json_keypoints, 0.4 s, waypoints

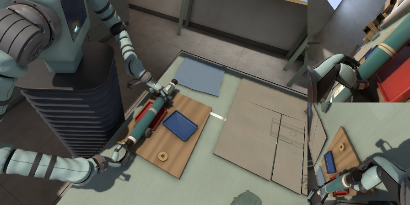R 243 -304 65, 50 87 1, 39 -21 -90, 29, tips 12 18 104, 18 60 105, 3 59 105. L 392 -43 71, 37 -20 -91, -79 45 -42, 39, tips 14 -13 104, 20 -64 105, 4 -65 105. Base. Camera 336 -618 753, 2 63 -78, 100 1 3
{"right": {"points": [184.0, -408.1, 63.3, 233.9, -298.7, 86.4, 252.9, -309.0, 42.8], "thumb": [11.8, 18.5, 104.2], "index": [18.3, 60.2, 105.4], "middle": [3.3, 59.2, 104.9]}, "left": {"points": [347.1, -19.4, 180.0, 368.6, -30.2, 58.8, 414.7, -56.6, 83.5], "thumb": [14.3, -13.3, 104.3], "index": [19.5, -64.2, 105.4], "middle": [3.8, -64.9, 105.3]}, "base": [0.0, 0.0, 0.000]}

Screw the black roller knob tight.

{"right": {"points": [182.7, -410.5, 63.1, 248.6, -310.0, 78.8, 236.3, -302.9, 48.3], "thumb": [13.9, 31.0, 101.3], "index": [17.2, 50.9, 103.2], "middle": [3.2, 56.3, 103.9]}, "left": {"points": [348.1, -19.0, 179.6, 375.3, -33.2, 61.5, 409.9, -52.9, 80.1], "thumb": [18.2, -52.3, 89.3], "index": [17.6, -39.2, 98.2], "middle": [2.9, -50.9, 101.2]}, "base": [0.0, 0.1, 0.000]}
